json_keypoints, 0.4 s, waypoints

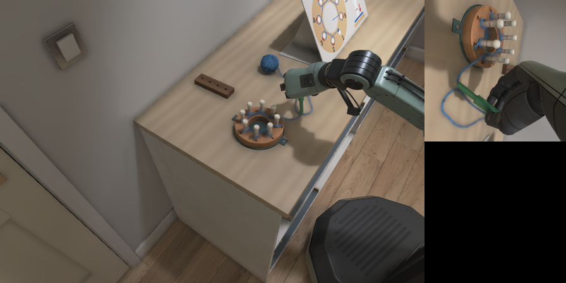R 476 133 895, 49 -58 -66, 62 76 -21, 12, tips 20 40 148, 31 72 149, 8 70 149, -13 51 68. Base. Camera 34 712 1539, 54 -30 -79, -58 -81 -9
{"arm": {"points": [418.1, 202.5, 974.2, 466.5, 121.3, 898.6, 486.2, 145.3, 892.1], "thumb": [19.5, 40.2, 148.4], "index": [30.8, 72.0, 149.4], "middle": [8.4, 70.1, 149.5], "ring": [-13.4, 51.4, 67.7]}, "base": [0.0, 0.0, 0.000]}

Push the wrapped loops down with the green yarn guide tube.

{"arm": {"points": [465.6, 180.6, 978.1, 507.5, 123.2, 880.9, 515.7, 140.8, 876.1], "thumb": [21.2, 58.1, 142.4], "index": [29.7, 65.2, 147.1], "middle": [7.8, 61.0, 145.8], "ring": [-13.4, 50.5, 68.1]}}
